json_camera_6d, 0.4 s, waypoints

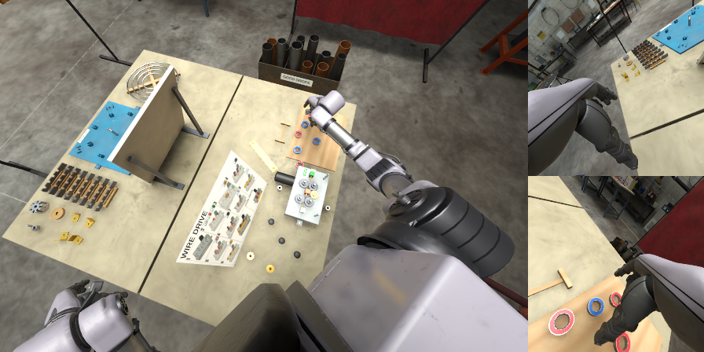R 227 -307 879, 0 32 95, -12 -94 31, 71, tips 15 -12 123, 26 104 125, 5 44 75, -11 40 66, -27 38 59. L -441 314 480, 0 32 95, 99 16 -6, 96, tips 15 12 123, 26 -105 124, 5 -106 125, -16 -106 122, -40 -102 103. Base. Camera 842, 0 -32 -95
{"right": {"position": [0.227, -0.307, 0.879], "rotation": [-0.992, 0.117, -0.042, -0.125, -0.942, 0.312], "gripper": 0.071, "thumb": [0.015, -0.012, 0.123], "index": [0.026, 0.104, 0.125], "middle": [0.005, 0.044, 0.075], "ring": [-0.011, 0.040, 0.066], "little": [-0.027, 0.038, 0.059]}, "left": {"position": [-0.441, 0.314, 0.480], "rotation": [0.169, -0.935, 0.310, 0.986, 0.160, -0.056], "gripper": 0.096, "thumb": [0.015, 0.012, 0.123], "index": [0.026, -0.105, 0.124], "middle": [0.005, -0.106, 0.125], "ring": [-0.016, -0.106, 0.122], "little": [-0.040, -0.102, 0.103]}, "base": [0.000, 0.000, 0.000]}

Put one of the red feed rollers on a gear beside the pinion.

{"right": {"position": [0.236, -0.315, 0.886], "rotation": [-0.994, 0.101, -0.037, -0.107, -0.944, 0.313], "gripper": 0.055, "thumb": [0.015, 0.001, 0.124], "index": [0.025, 0.095, 0.125], "middle": [0.005, 0.043, 0.075], "ring": [-0.011, 0.040, 0.066], "little": [-0.027, 0.038, 0.059]}, "left": {"position": [-0.441, 0.314, 0.480], "rotation": [0.171, -0.935, 0.310, 0.985, 0.160, -0.058], "gripper": 0.096, "thumb": [0.015, 0.012, 0.123], "index": [0.026, -0.105, 0.124], "middle": [0.005, -0.106, 0.125], "ring": [-0.016, -0.106, 0.122], "little": [-0.040, -0.102, 0.103]}, "base": [0.000, 0.000, 0.000]}
